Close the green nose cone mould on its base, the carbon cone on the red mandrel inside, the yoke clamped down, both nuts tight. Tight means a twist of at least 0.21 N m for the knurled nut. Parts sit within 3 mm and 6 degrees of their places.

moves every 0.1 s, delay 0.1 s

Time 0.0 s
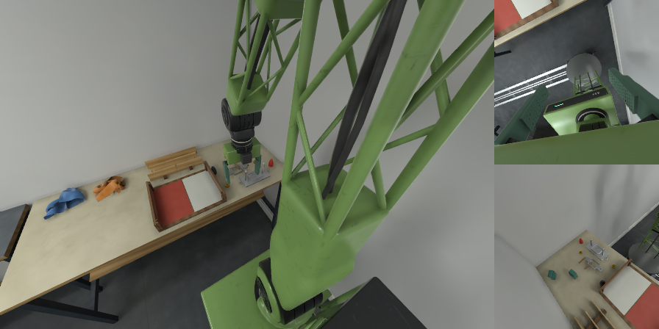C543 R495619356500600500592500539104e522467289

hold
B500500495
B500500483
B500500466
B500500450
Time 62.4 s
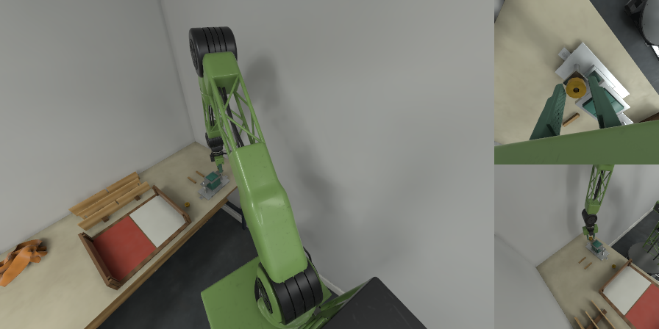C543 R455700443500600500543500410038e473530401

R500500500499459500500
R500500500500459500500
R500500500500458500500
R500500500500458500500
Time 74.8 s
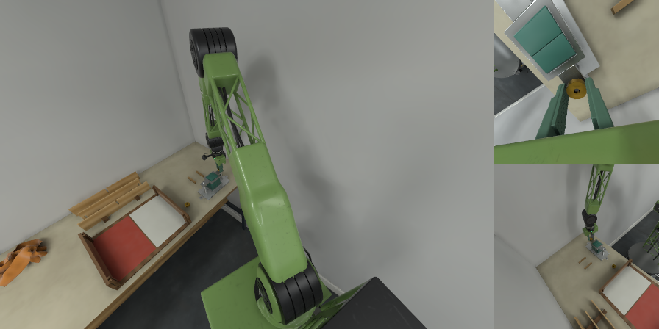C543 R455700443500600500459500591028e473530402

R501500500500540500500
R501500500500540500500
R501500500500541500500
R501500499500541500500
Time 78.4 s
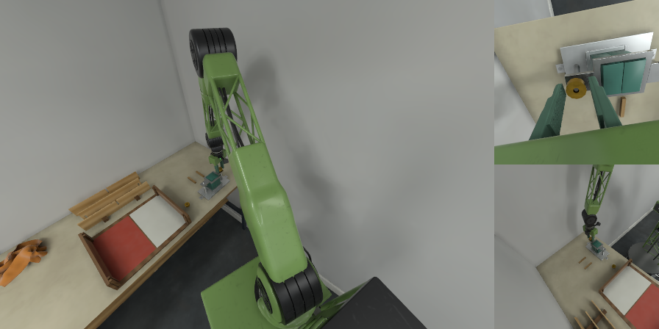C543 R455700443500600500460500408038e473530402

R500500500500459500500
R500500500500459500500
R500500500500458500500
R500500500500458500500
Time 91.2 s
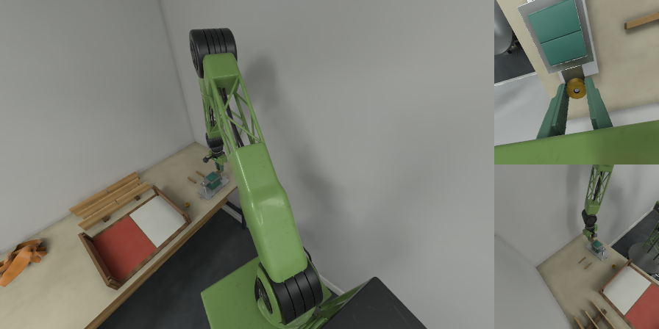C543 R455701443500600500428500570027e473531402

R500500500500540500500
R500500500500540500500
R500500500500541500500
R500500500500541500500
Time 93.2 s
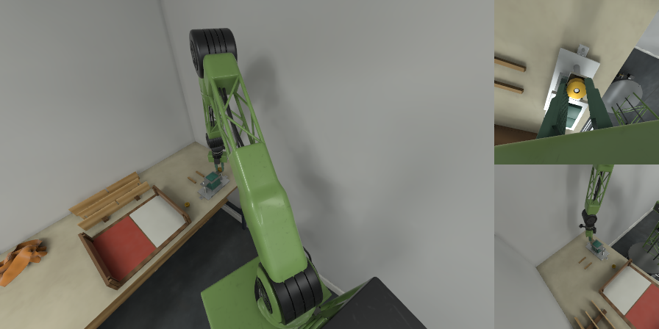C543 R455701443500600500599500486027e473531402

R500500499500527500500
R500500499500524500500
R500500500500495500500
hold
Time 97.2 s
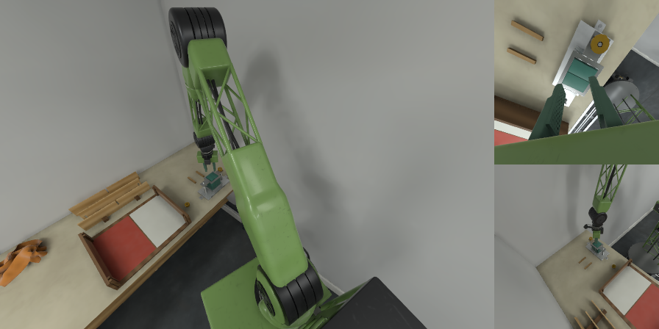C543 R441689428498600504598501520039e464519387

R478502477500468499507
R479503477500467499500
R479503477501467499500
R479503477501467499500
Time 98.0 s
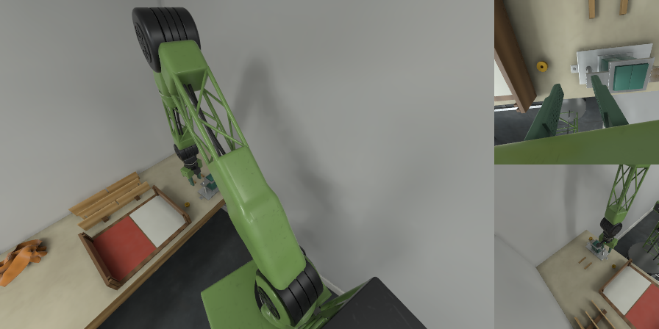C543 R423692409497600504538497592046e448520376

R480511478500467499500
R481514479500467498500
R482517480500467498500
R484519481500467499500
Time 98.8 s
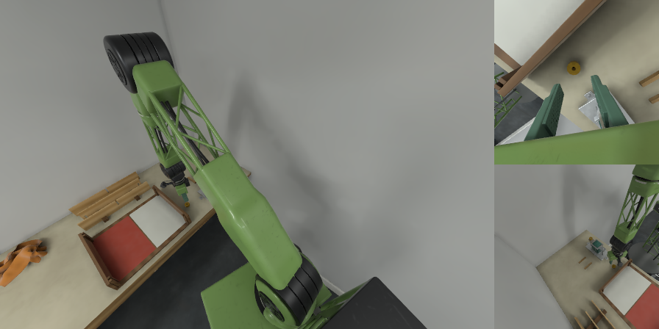C543 R410709394500600501445499583046e429533375

R499521497499480499500
R500510500
hold
R500499500
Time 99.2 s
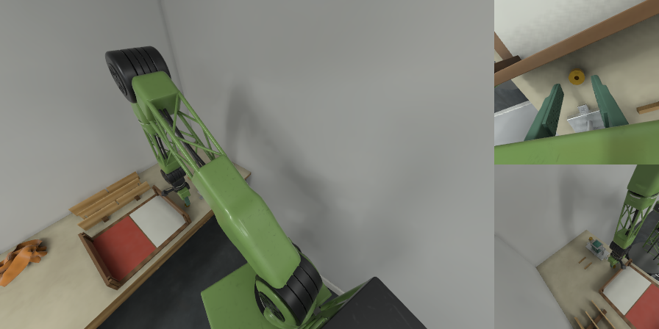C543 R410715393500600500431500572046e426539377

hold
R499505500
R499515500
R499520500499500500493
R499518500
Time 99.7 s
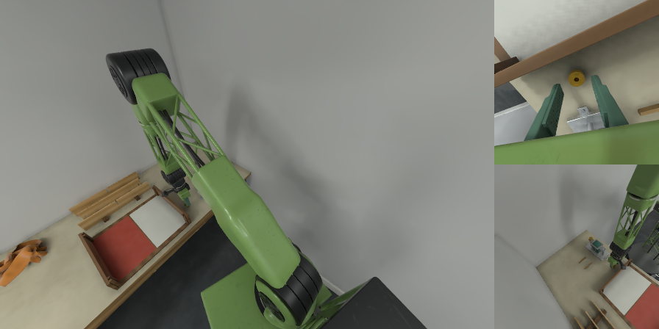C543 R409718393500600500431500572046e424541378

R500513500500500501500
R500511500
R500508500500500500461
hold
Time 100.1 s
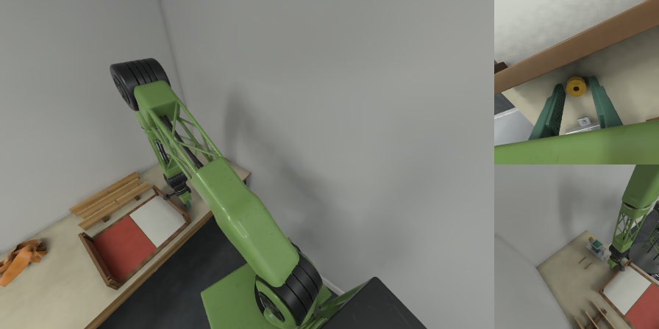C543 R409724393500600500431500572039e422547381

hold
hold
hold
hold
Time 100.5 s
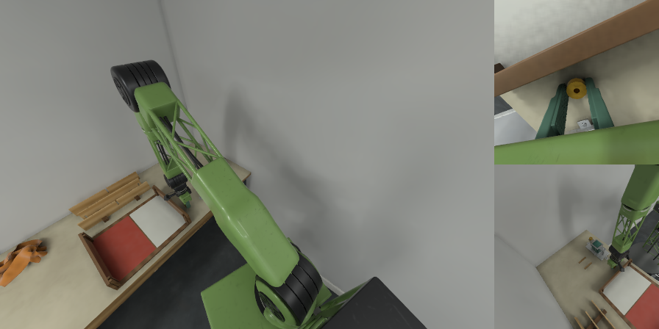C543 R409725393500600499431500572028e422548381

R500494500500498500500
R500484500501494500500
R502472502501487501500
R505465504501479501500
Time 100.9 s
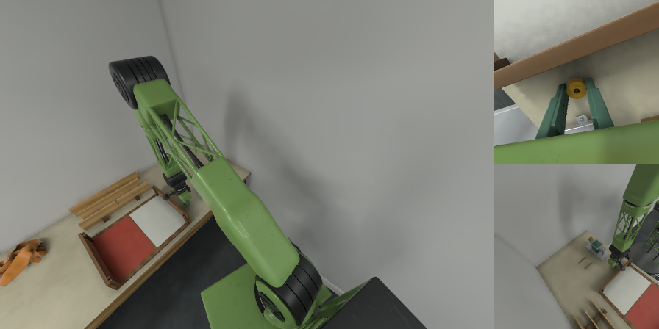C543 R409719393499600500424499565028e425542379

R510463509501474500500
R515464512501472500500
R519467516500472500500
R522470518500473500500
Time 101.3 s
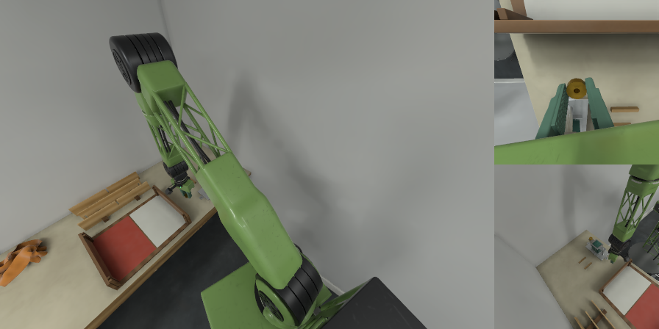C543 R415703398498600501405498530028e436528376

R524472520501474500500
R526475521501475499500
R528478523500475499500
R528481524500475499500
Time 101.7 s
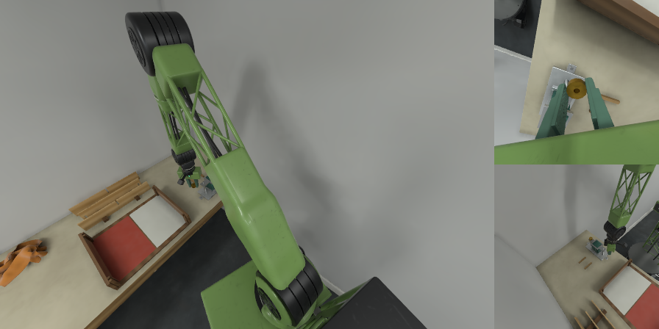C543 R426692407499600501400499492028e450520377

R525489520500478499500
R517501513499484499500
R508508507499491499500
R503506503499496499500
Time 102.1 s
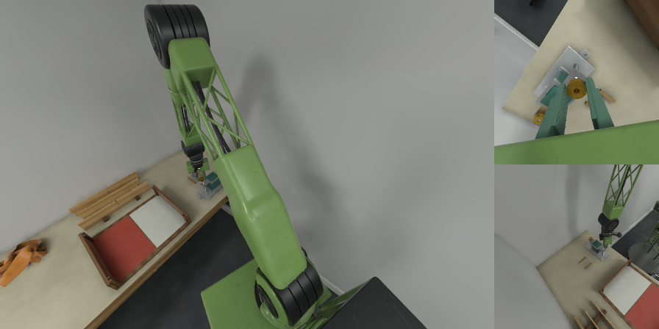C544 R434691413499600500405499468028e456519381

R501501500
hold
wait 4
R500501500
hold
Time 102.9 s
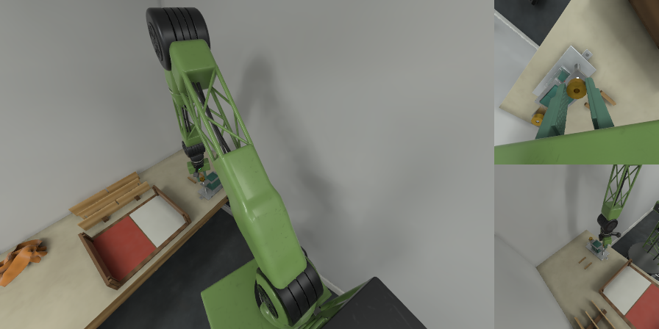C543 R434692414500600499406500467028e456520382

R500500500
hold
R500500500
R499506503
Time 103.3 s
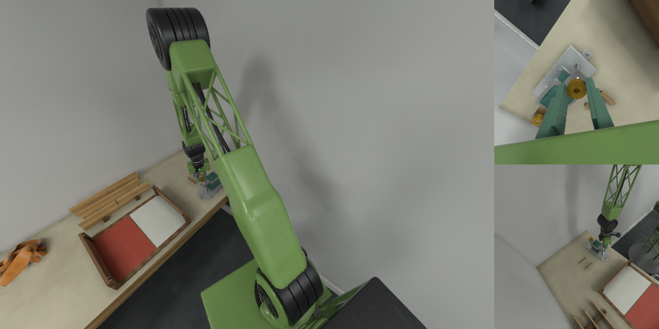C543 R434692414500600499406500467028e456520382

R498511506
R498511506501500500500
R499508503
R500506500
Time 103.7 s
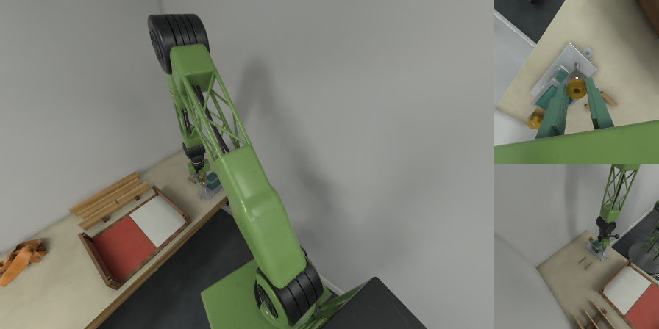C544 R433696415500600500406500467028e454523385

R500507500
R500507500
R500506500
R500504500
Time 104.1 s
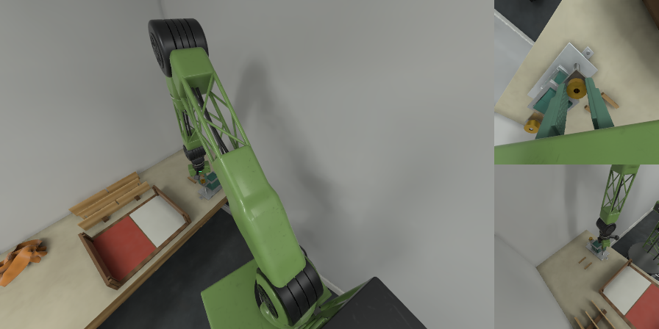C543 R433698416500600500406500467028e453525386

hold
hold
R500500500500517500500
R499500500500533500500
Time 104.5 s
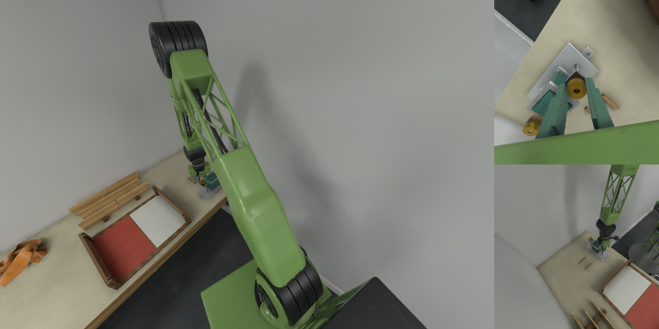C543 R433699416500600500405500470028e453526387

R500500500500540500500
R500500500500541500500
R500500500500541500500
R500500500500540500500
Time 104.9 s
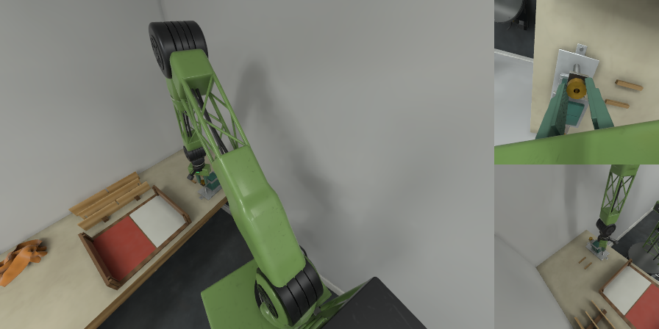C543 R433699416500600500402500521028e453526387

R500500500500540500500
R500500500500540500500
R500500500500540500500
R500500500500541500500
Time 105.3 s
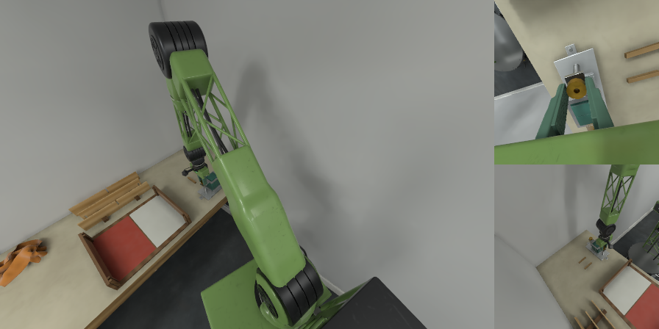C543 R433699416500600500437500577028e453526387

R500500500500541500500
R500500500500540500500
R500500500500540500500
R500500500500541500500
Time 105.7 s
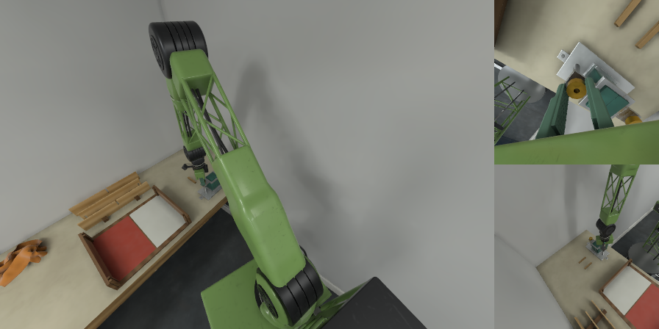C543 R433700416500600500492500600028e453526387

R500500500500541500500
R500500500500540500500
R500500500500540500500
R500500500500540500500
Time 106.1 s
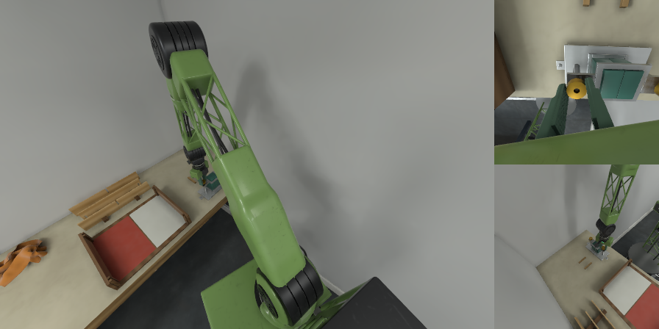C543 R433700416500600500543500590028e453526387

R500500500500541500500
R500500500500541500500
R500500499500540500500
R500500499500540500500
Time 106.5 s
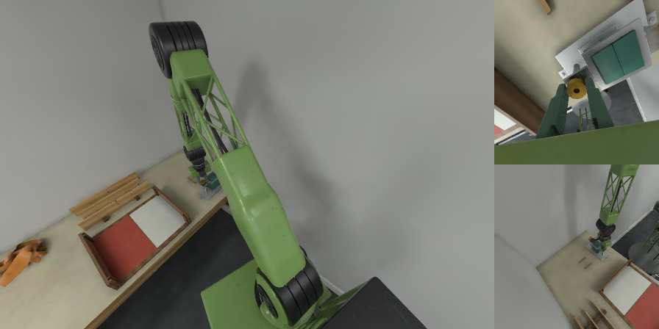C543 R433700416500600500587500550028e453526387

R500500499500541500500
R500500499500541500500
R500500499500540500500
R500500499500540500500
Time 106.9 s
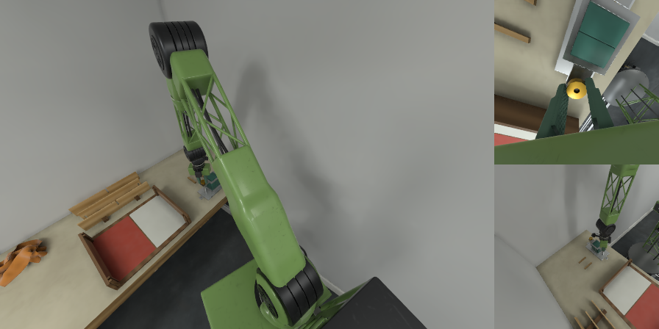C543 R433700416500600500599500484028e453526387

R500500499500540500500
R500500499500541500500
R499500499500541500500
R499500499500540500500
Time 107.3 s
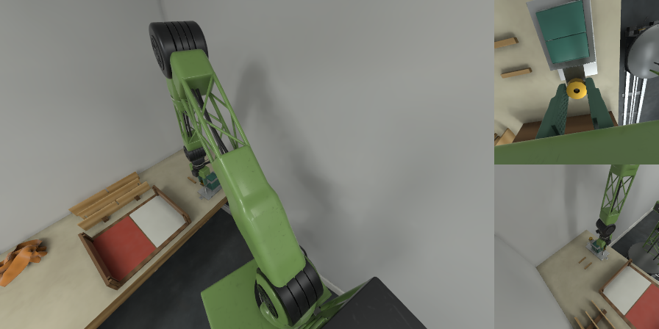C543 R433700416500600500572500431028e453526387

R499500499500540500500
R499500500500540500500
R499500500500541500500
R499500500500541500500
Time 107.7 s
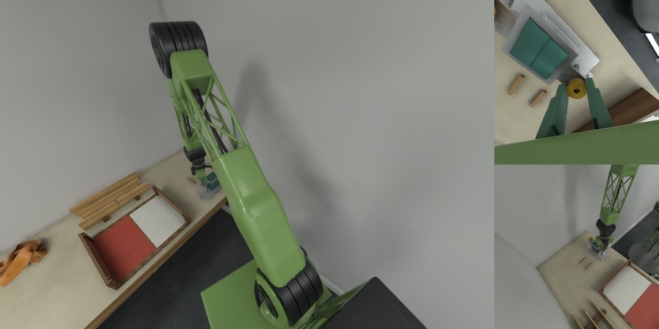C543 R433700416500600500521500402028e453526387

R499500500500540500500
R499500500500540500500
R499500500500540500500
R499500500500537500515
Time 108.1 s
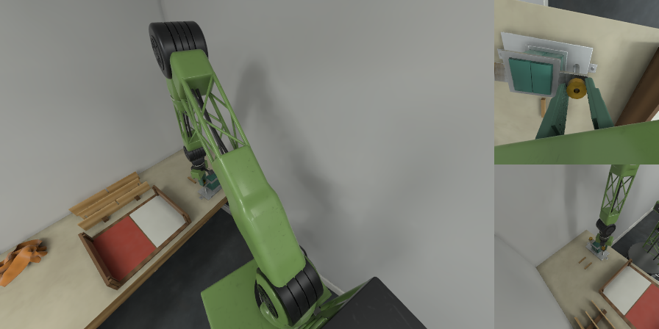C543 R434700416500600500461500408028e453526387

R499500500500524500510
R499500500500510500500
R499500500500500501500
R499500500500491501500
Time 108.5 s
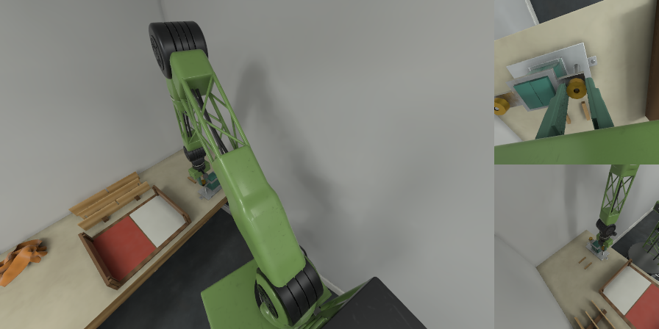C543 R433700416500600500436500423028e453526387

R499500500500476500500
R500500500500464500500
R500500500500459500500
R500500500500458500500
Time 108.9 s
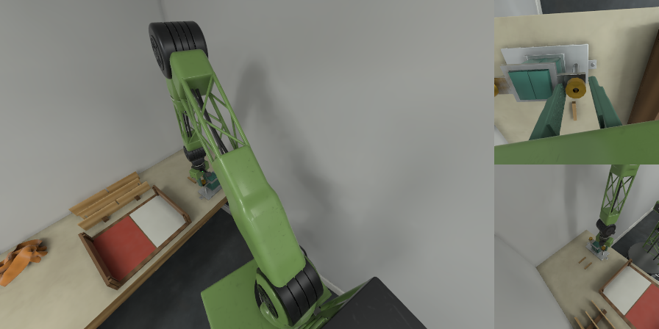C543 R433700416500600500463500407038e453526387

R500500500500458500500
R500500500500458500500
R500500500500458500500
R500500500500459500500
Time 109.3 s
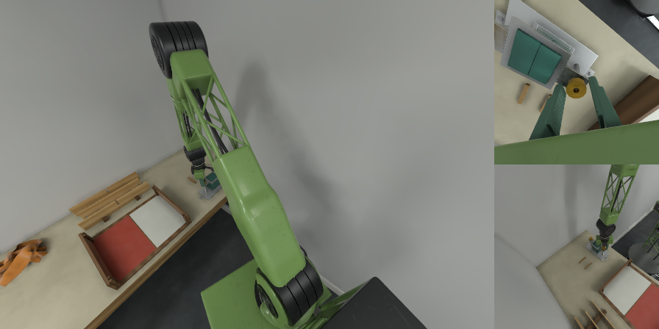C543 R433700416500600500532500405038e453526387

R500500500500459500500
R500500500500458500500
R500500500500458500500
R500500500500459500500
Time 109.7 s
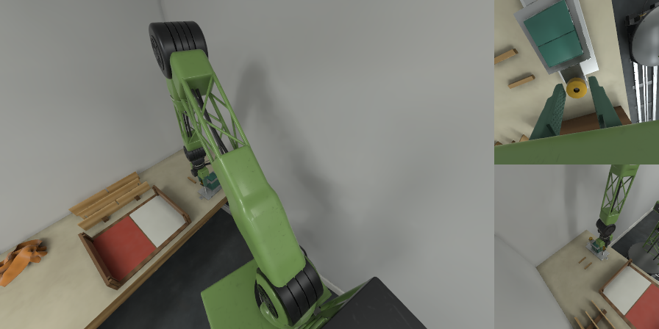C543 R433700416500600500581500441038e453526387

R500500500500459500500
R500500500500458500500
R500500500500458500500
R500500500500459500500
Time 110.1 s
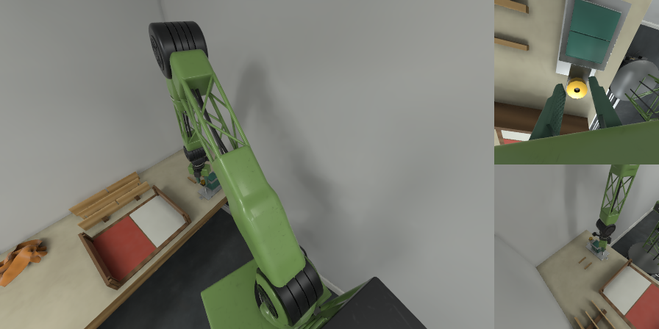C543 R433700416500600500600500491038e453526387

R500500500500459500500
R500500500500458500500
R500500500500458500500
R500500500500459500500
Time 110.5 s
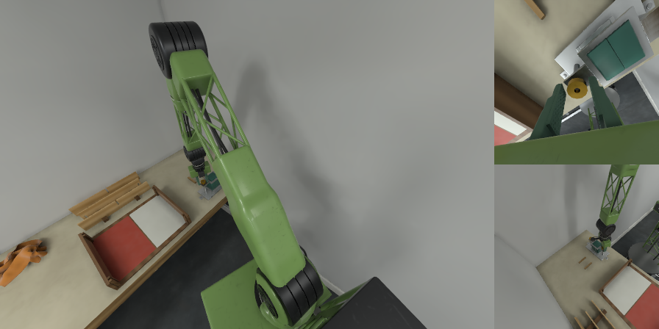C543 R433700416500600500582500558038e453526387

R500500500500459500500
R500500500500458500500
R500500500500458500500
R500500500500459500500
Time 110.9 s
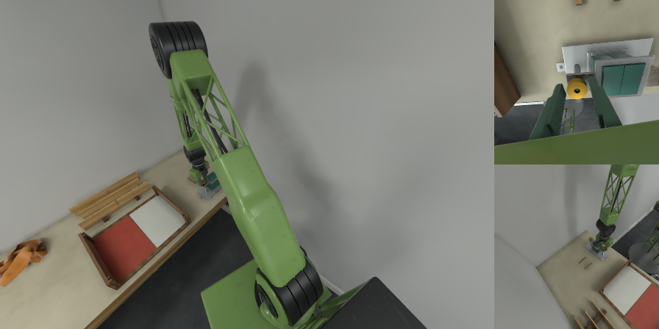C543 R433700416500600500533500594038e453526387

R501500500500459500500
R501500500500458500500
R500500500500458500500
R499500500500459500500
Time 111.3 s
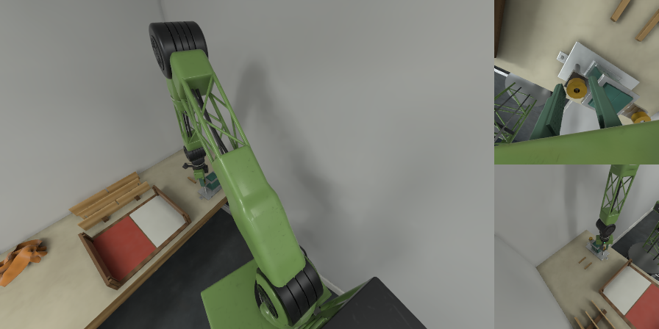C543 R433700416500600500472500596038e453526387

R500500500500459500500
R500500500500458500500
R500500500500458500500
R500500500500459500500
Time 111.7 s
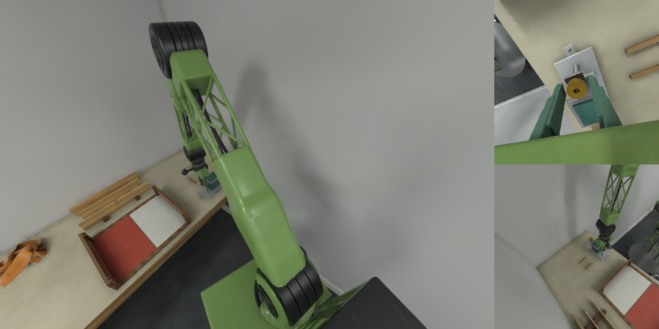C543 R433700416500600500421500562038e453526387

R500500500500459501500
R500500500500459501500
R500500500500458500500
R500500500500459500482
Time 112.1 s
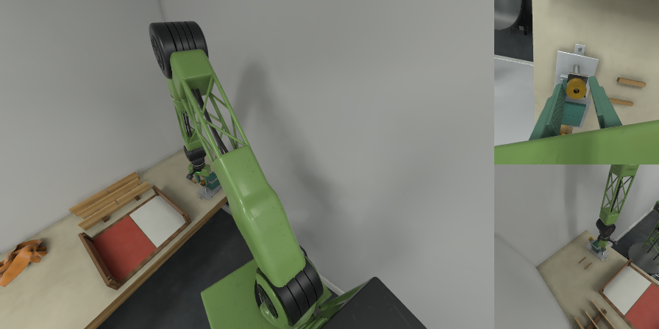C543 R433700416500600500400500505038e453526387

R500500500500470500500
R501500500501483500500
R500500500500493500500
R500500500500498500500
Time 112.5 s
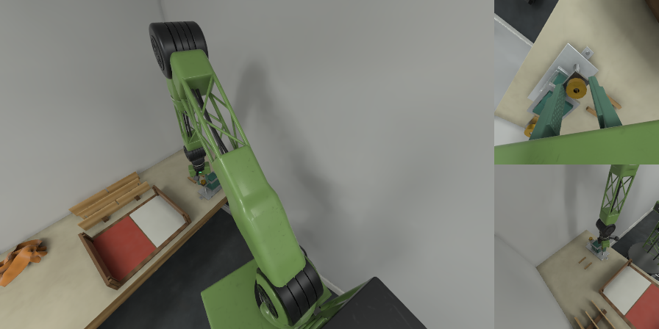C543 R433700416500600500406500467038e453526387

hold
hold
hold
hold
